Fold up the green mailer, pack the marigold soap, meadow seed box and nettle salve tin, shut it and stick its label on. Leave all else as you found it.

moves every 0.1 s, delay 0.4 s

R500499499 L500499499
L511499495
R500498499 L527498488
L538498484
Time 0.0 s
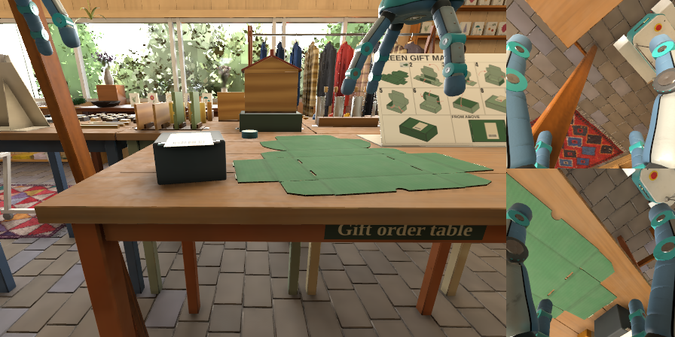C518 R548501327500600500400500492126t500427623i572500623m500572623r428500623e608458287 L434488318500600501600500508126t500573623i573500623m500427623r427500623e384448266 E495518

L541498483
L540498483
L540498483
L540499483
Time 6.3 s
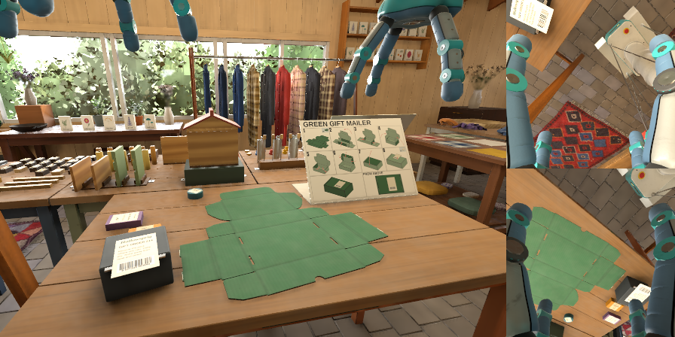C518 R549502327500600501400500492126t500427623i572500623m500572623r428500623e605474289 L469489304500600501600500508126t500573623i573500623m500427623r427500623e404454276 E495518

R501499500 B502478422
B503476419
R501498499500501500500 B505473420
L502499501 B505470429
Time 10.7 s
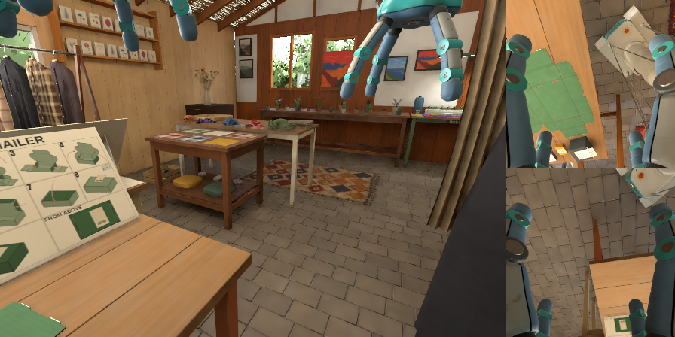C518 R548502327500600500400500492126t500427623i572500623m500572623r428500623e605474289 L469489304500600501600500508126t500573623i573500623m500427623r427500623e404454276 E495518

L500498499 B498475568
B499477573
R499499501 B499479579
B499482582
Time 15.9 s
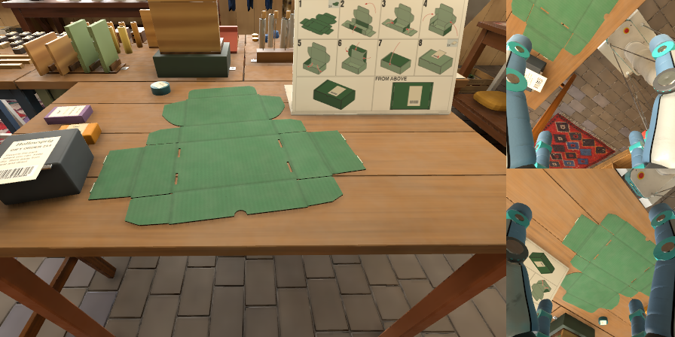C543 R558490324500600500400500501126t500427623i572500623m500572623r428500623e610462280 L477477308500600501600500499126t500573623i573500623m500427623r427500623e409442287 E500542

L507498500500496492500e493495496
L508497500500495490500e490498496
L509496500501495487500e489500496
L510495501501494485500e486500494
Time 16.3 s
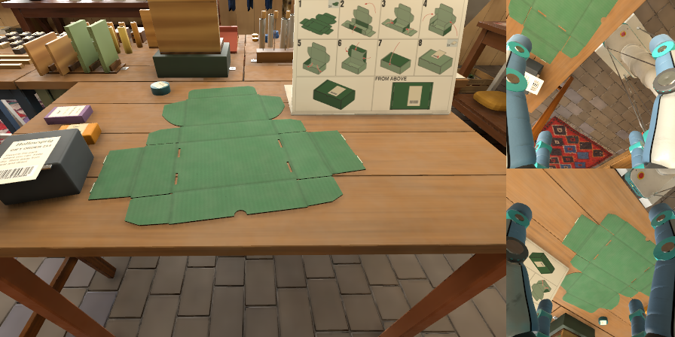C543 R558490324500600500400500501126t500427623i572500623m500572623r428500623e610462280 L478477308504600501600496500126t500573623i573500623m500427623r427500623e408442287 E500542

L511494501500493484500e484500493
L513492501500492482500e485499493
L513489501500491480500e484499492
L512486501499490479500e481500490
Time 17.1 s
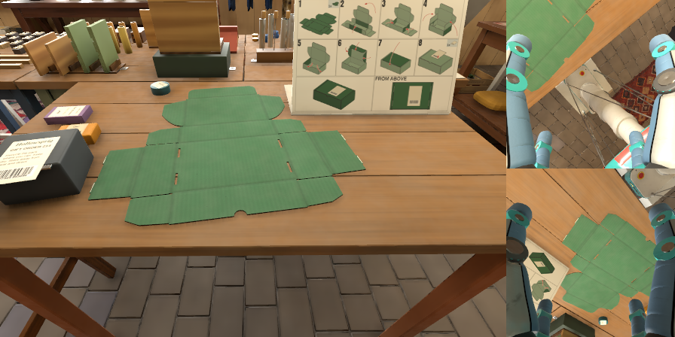C543 R558490324500600500400500501126t500427623i572500623m500572623r428500623e610462280 L488473310543590506588456518126t500573623i573500623m500427623r427500623e397441282 E500542

L525502528501497469500e501536508
L518502534502492470500e499539505
L510504540503487471500e500540504
L501507546504482473500e501541502
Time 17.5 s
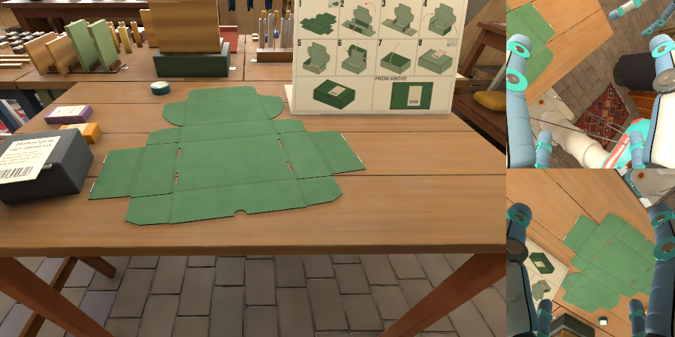C543 R558490324500600500400500501126t500427623i572500623m500572623r428500623e610462280 L499471314573568505565428524126t500573623i573500623m500427623r427500623e394447282 E500542

L491514551504478476500e499542498
L481521553503474479500e500542496
L470530553503470482500e501543494
L461540550502467487500e500542491
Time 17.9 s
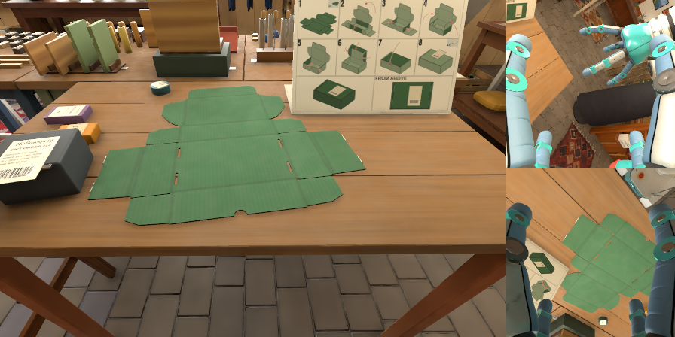C543 R558490324500600500400500501126t500427623i572500623m500572623r428500623e610462280 L507471329595529514525407526126t500573623i573500623m500427623r427500623e394463285 E500542

L453546546499465490500e502539490
L447546543492463489500e504535490
L444546536486463488500e506532491
L441551528482463488500e507528491
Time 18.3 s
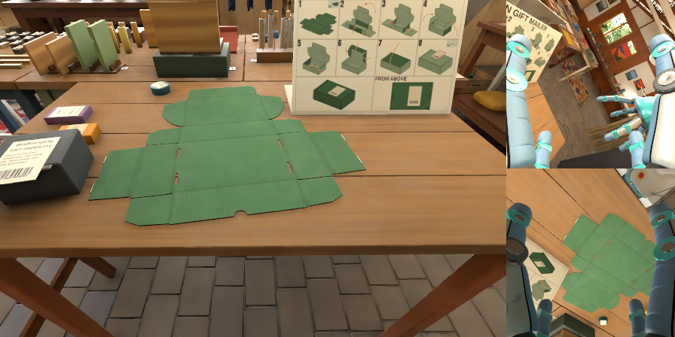C543 R558490324500600500400500501126t500427623i572500623m500572623r428500623e610462280 L500480353587498550485404524126t500573623i573500623m500427623r427500623e394482283 E500542

L445544520479466487500e507519494
L455531512478471485500e507510498
L464525505478475484500e506504501
L469526499478477485500e506503501
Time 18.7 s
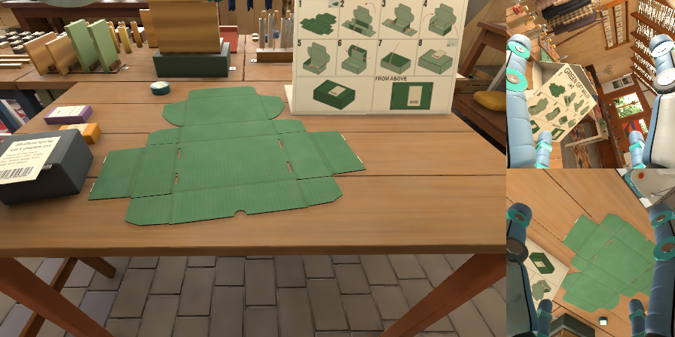C543 R558490324500600500400500501126t500427623i572500623m500572623r428500623e610462280 L477501374549495587458411518126t500573623i573500623m500427623r427500623e396497279 E500542

L472527493478480488500e505503501
L476526488477483491500e503502500
L480525483477486493500e502501501
L482524480479488498500e502502500
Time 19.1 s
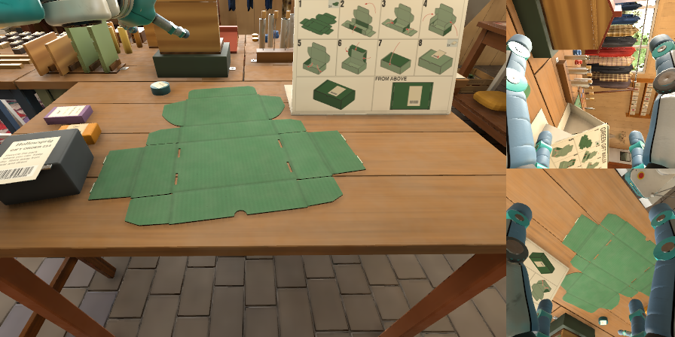C543 R558490324500600500400500501126t500427623i572500623m500572623r428500623e610462280 L455518380508521597432429521126t500573623i573500623m500427623r427500623e398503277 E500542

L479524477480491504500e499503498
L477523476481494507500e497503497
L479519476483496507500e496503496
L483514478485498506500e497502497
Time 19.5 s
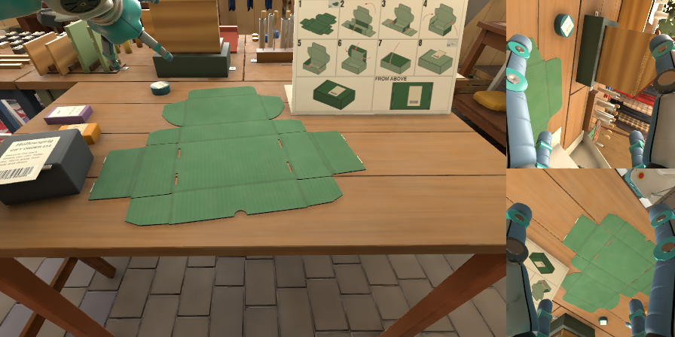C543 R558490324500600500400500501126t500427623i572500623m500572623r428500623e610462280 L444532376489553584418448522126t500573623i573500623m500427623r427500623e400504277 E500542

L487511481487499505500e498502497
L490508485490499504500
L493506488493499502500
L496503492495499501500
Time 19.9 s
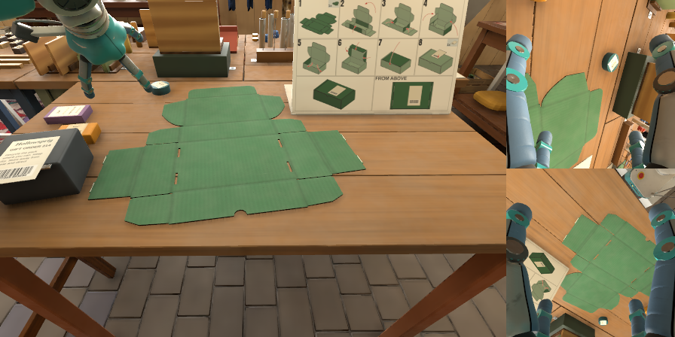C543 R558490324500600500400500501126t500427623i572500623m500572623r428500623e610462280 L435542366476572565419448528126t500573623i573500623m500427623r427500623e399505276 E500542

hold
hold
hold
R495515511506493497500t500505500i495500500m500495500r505500500e498496501 L500503499t500495500i495500500m500505500r505500500
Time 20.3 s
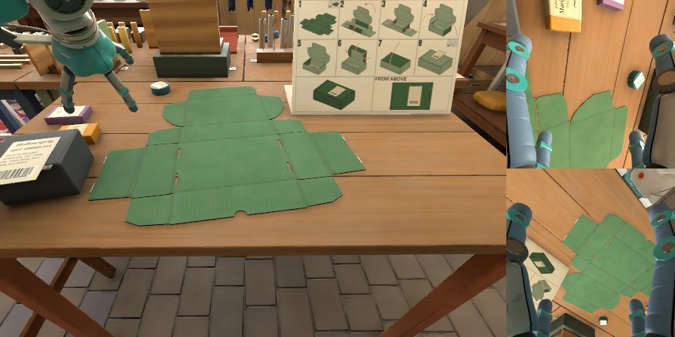C543 R558490324500600500400500501126t500427623i572500623m500572623r428500623e610462280 L430548359471580553422449535126t500573623i573500623m500427623r427500623e397506275 E500542

R491531524511486493500t500512500i488500500m500488500r512500500e494493503 L500507499t500488500i488500500m500512500r512500500
R490538530513483492500t500511500i489500500m500489500r511500500e490501506 L500510499t500488500i488500500m500512500r512500500
R490538531514483492500t500509499i490500499m500490499r510500499e489511507 L500510499t500491500i489500500m500511500r511500500
R491539531514483492500t500506500i490500500m500490500r510500500 L500510499t500494500i489500500m500511500r511500500
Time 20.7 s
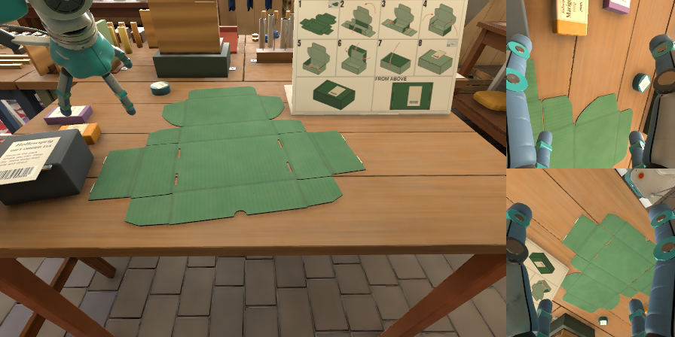C543 R558490324500600500400500501126t500427623i572500623m500572623r428500623e610462280 L429548358471581551422449536126t500573623i573500623m500427623r427500623e398506275 E500542

R491538531514483492500t500505500i489500500m500489500r511500500 L500510499t500495500i489500500m500511500r511500500
R490539531514483492500t500505500i488500500m500488500r512500500e488527505 L499510499t500495500i489500500m500511500r511500500
R490539531514484492500t500506500i489500500m500489500r511500500e488526504 L500509499t500494500i489500500m500511500r511500500
R491539530514484493500t500508500i489500500m500489500r511500500 L500509499t500493500i489500500m500511500r511500500
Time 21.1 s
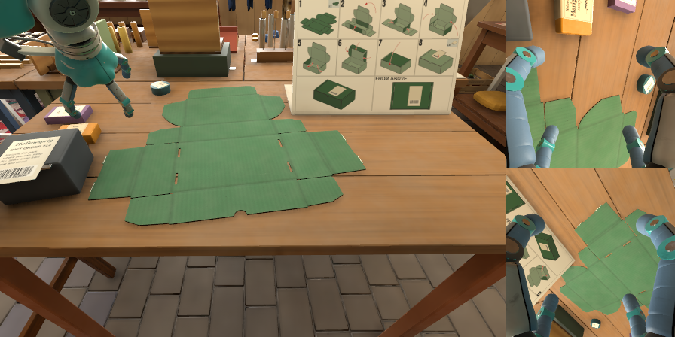C543 R555505336509598519403513480106t500440623i559500623m500559623r441500623e607463282 L429552358471581551422449536105t500560623i559500623m500441623r441500623e398507275 E500542

R491539530514483493500t500509500i489500500m500489500r511500500 L500509499t500492500i489500500m500511500r511500500
R490539531514483492500t500509500i495500500m500495500r505500500 L500509500t500491500i495500500m500505500r505500500
R490539531514483492500t500508500i495500500m500495500r505500500 L500509501t500491500i495500500m500505500r505500500
R491539531514483492500t500504500i498500500m500498500r502500500 L500509501500500501500t500493500i499500500m500501500r501500500
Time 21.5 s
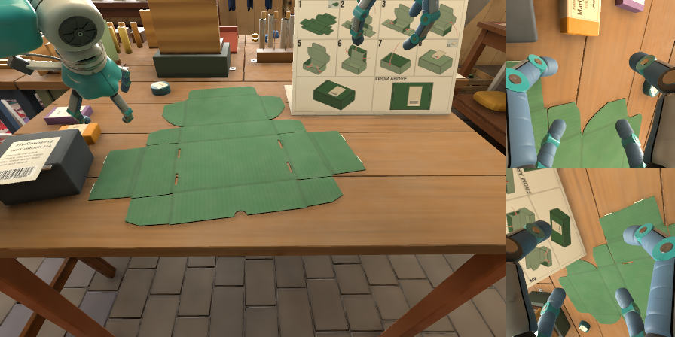C543 R551523351513591540413530461086t500447623i546500623m500546623r454500623e601473285 L429557358471581551422449536085t500553624i546500624m500454624r454500624e399509274 E500542

R492538529514484493500t500507499i487500497m500487497r513500497 L501509501t500494499i487500497m500513497r513500497
R495532517509490496500t500503500i498500500m500498500r502500500 L501509502i498500500m500502500r502500500
R498526505t500503500i499500500m500499500r501500500 L500509502t500493499i491500498m500509498r509500498
R500522501t500503500i504500501m500504501r496500501 L500508502t500498500i504500501m500496501r496500501
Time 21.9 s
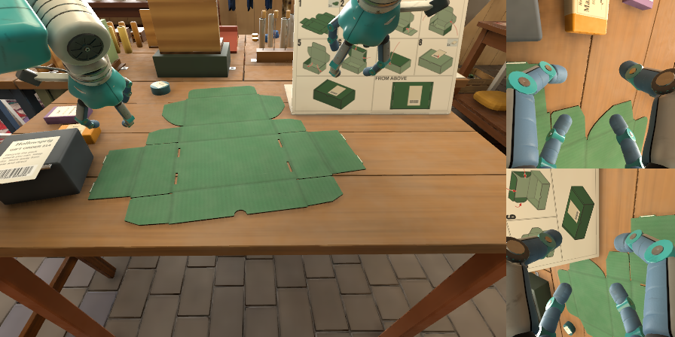C543 R547540365511579560430549448066t500458623i537500623m500537623r463500623e594482286 L429561358470581551422449536066t500542624i537500624m500463624r463500624e401511274 E500542

R500523500 L500509502
R499522501i502500500 L501509503
R498522503 L501508503
R497521505
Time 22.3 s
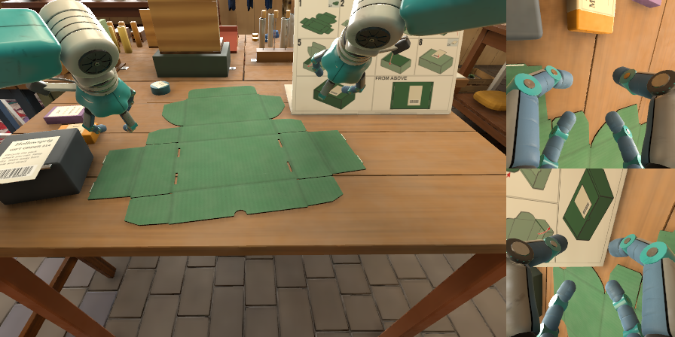C543 R545554374506570571442560445056t500463623i532500623m500532623r468500623e587492286 L429566359470581551422448536052t500535623i531500623m500469623r469500623e403512274 E500542

R496519505
R498511503
L500499499
hold
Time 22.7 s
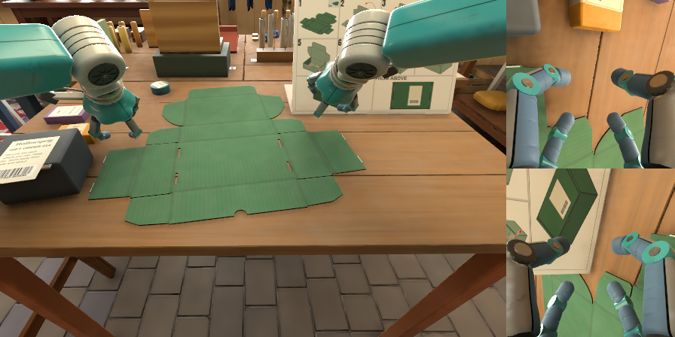C543 R544565375506570571442560446055t500466623i534500623m500534623r466500623e582498285 L430571361470581550422448536055t500535623i534500623m500466623r466500623e406513274 E500542

hold
R500498499
hold
R500497499 L500498499
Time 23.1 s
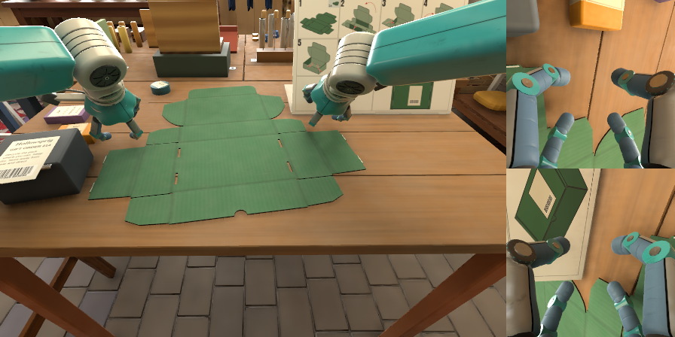C543 R544570377506570571442560446055t500466623i535500623m500534623r466500623e575501284 L430571361470581551422448536055t500535623i534500623m500466623r466500623e406513274 E500542

R500496498
hold
R500498499
hold
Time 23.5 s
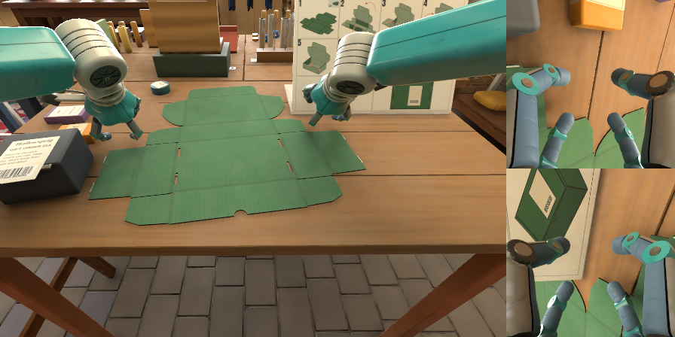C543 R543570377506570571442560446055t500466623i535500623m500534623r466500623e576501284 L430571361470581551422448536055t500535623i534500623m500466623r466500623e406513274 E500542

hold
R499505496 L504505497
R498512494 L508512495
R499513495 L507513496
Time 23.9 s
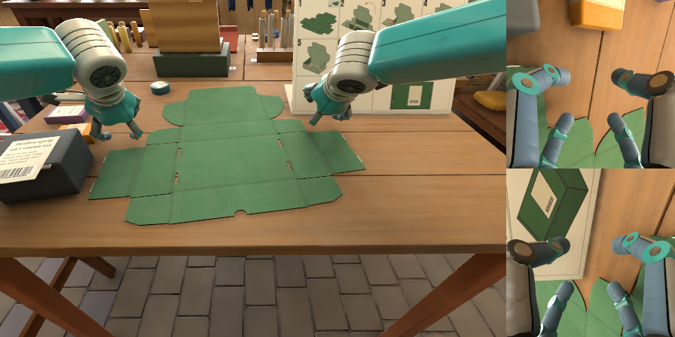C543 R544570377506570571442560446055t500466623i535500623m500534623r466500623e576501284 L430571361470581551422448536055t500535623i534500623m500466623r466500623e406513274 E500542

R500509497 L503509498
L501504498
hold
R500500499m500503500 L499500499500500500500m500496501
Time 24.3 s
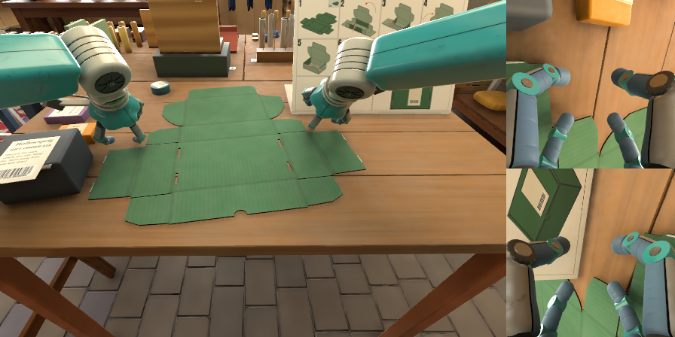C543 R543573375506570571442560446055t500466623i535500623m500534623r466500623e575502283 L431574360470581551422448536055t500535623i534500623m500466623r466500623e408514274 E500542

hold
R500500498 L499500498m500495501
R499500490m500504501 L501500490m500494501
R499500481499500500500m500505501 L504501480
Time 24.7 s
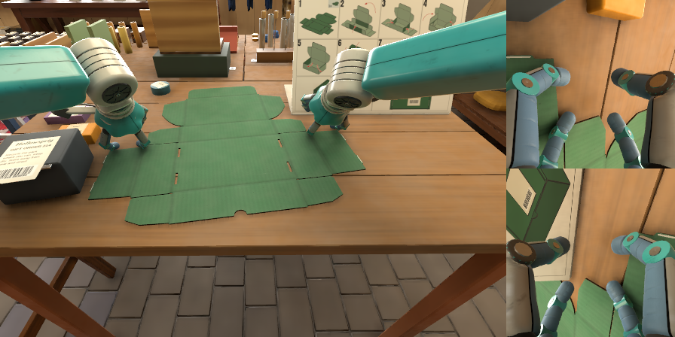C543 R543575375506570571442560446053t500466623i535500623m500533623r466500623e574504283 L433576360470581551422449536052t500535623i534500623m500468623r466500623e409515274 E500542

R500500473497500500500m500506501 L504501473m500493501
R502500470496501499500m500507501e523497498 L503501469m500492501
R502500470496501499500m500508501e522496497 L502502468m500491501
R502500470496500499500 L502502468m500491501
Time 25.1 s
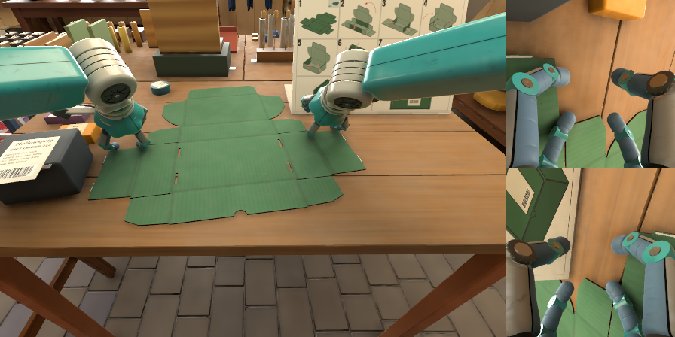C543 R543575373506570571441560446052t500466623i535500623m500531622r466500623e576504282 L433576358470581551422449536052t500535623i534500623m500469623r466500623e408516273 E500542

R503501469496500500500m500508502 L502502468
R503501469496501500500m500509502 L502503467m500490502
R504501470496501499500 L503503469m500489502
R506502471495501499500 L504503474
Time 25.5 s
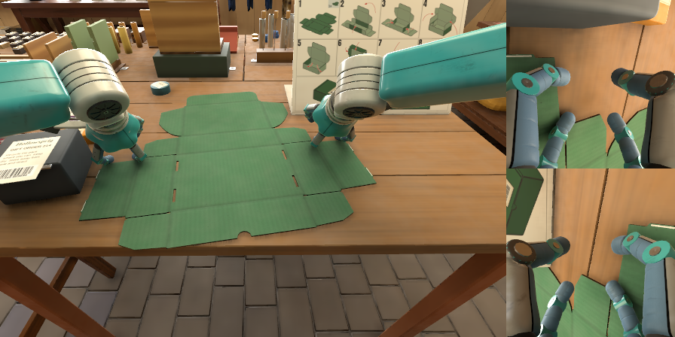C543 R543576362507573568441558443053t500466623i535500623m500532622r466500623e586503282 L434576347470581551422449535053t500535623i534500623m500468622r466500623e401519267 E500542

R511502472495503499500m500509501 L508503484m500488502
R516502473495504499500 L512503492
R519503475496504500500 L515503496m500487502
R518503476498504500500 L515502498m500486502
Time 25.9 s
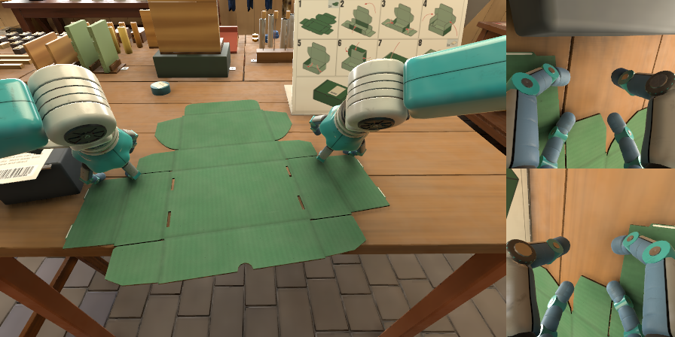C543 R544576350508577564441555441054t500466623i535500623m500533623r466500623e594503279 L435576335470581551422449535053t500535623i534500623m500468622r466500623e396522261 E500542

R515502479499503499500 L513502499m500485502
R511502484500502499500 L509502500m500485502
R506502491 L505503499m500484502
Lm500483502
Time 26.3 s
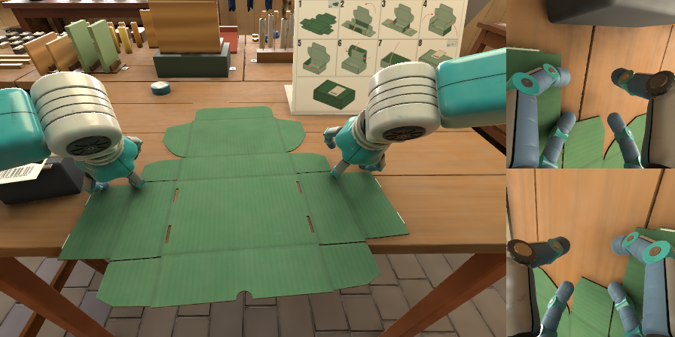C543 R549576338510581558438551440056t500466623i535500623m500535623r466500623e601502276 L440576331470581551422449535052t500535623i534500623m500469622r466500623e397524260 E500542

hold
R502502499 Lm500482502
R502501499t500495500i504500500m500512501r495500500 L501501499m500481502
R502494499t500492500i508500500m500517501r491500500 L501494498m500480502
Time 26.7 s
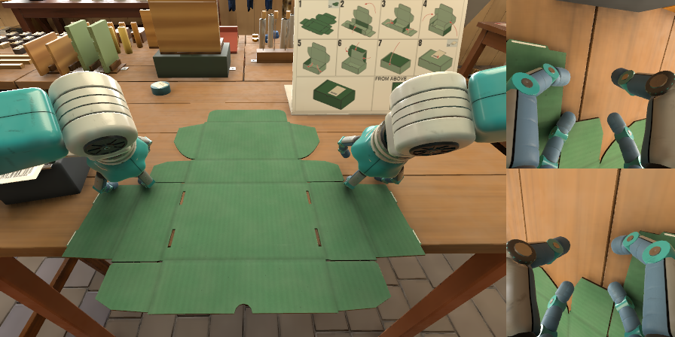C543 R553576332512581558436551442056t500466623i535500623m500535623r466500623e606503273 L443576331470581551422449535052t500535623i534500623m500469622r466500623e400525261 E500542

R502487499m500518500 L502486496m500480502
R500481500m500515500r495500500 L504481487
R500479500499502501500m500506499 L508481477499501499500m500493500
R500482502492510508500m500495500 L521487468497504497500m500510499
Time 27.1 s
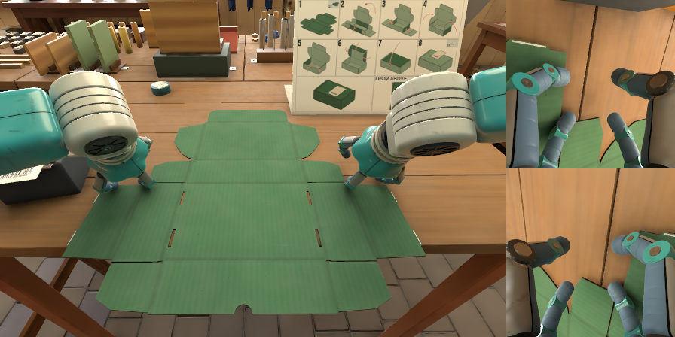C543 R553576332512581558436551442057t500465623i535500623m500535623r465500623e607503273 L443576331470581551422449536053t500535623i534500623m500468623r466500623e400525261 E500542

R499487503485519516500m500491500 L536494464494507496500m500514499
R499490506482524521500m500492500 L544498462493509495500m500513499
R499492507482525522500m500495500 L545498462493509494500
R499494506482525522500 L544498462493508494500
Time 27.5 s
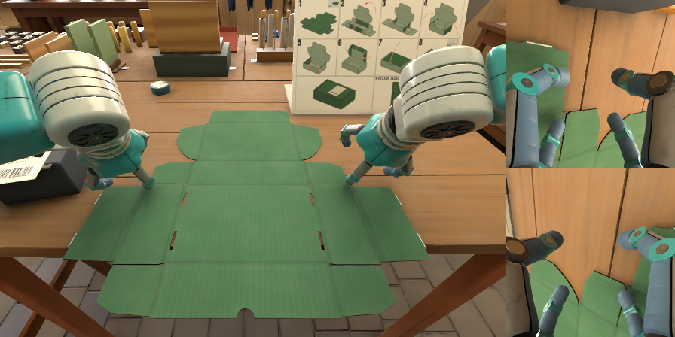C543 R554569332513581557435550443081t500458623i542500623m500553623r458500623e608499274 L445570325471581550422450537071t500535623i534500623m500450625r466500623e398524260 E500542

R499495505481524522500 L544498462493508494500
R499496505481524522500 L544499462493509494500
R499495505481525522500 L542500463493508495500
R499495505481525522500 L537508468495506496500
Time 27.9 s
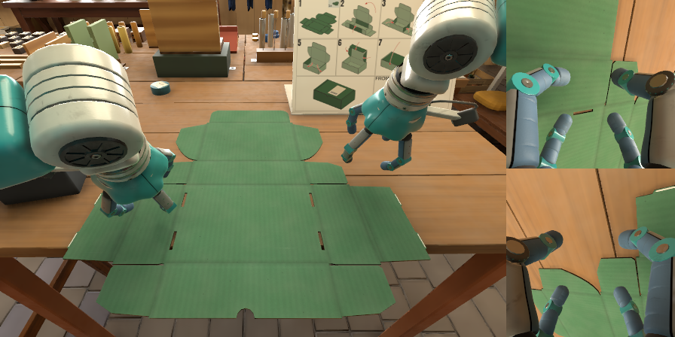C543 R553566333502594533410516460073t500458623i542500623m500544623r457500623e609497274 L463569309483587545424459550057t500535623i534500623m500463624r466500623e404528258 E500542

R500496505482525522500 L529516475497505497500e519511488
R499497504482524522500 L517521485498503498500
R499497504482524522500 L507522493
R499496504481525522500 L502520498
